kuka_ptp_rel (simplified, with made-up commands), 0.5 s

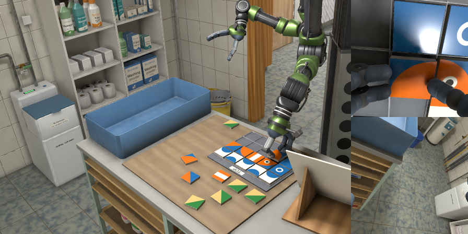R joints 17 -17 128 44 -111 0, 445 -162 196, 73 46 -50, 68 -45 58, 126, tips 0 -75 146, 12 74 147, -12 74 147. L joints 73 -18 114 20 -59 149, 207 527 31, 1 1 -100, 68 73 2, 36, tips 0 27 129, 12 -26 131, -12 -26 131. Torso joints 784. Base. Camera 306 1659 815, 19 -86 -48, -98 -16 -10

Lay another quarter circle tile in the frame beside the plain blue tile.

L: PTP_REL {A1 -0.19, A2 0.06, A3 -1.30, A4 -0.26, A5 1.31, A6 0.32}
L: GRIP(20.8)
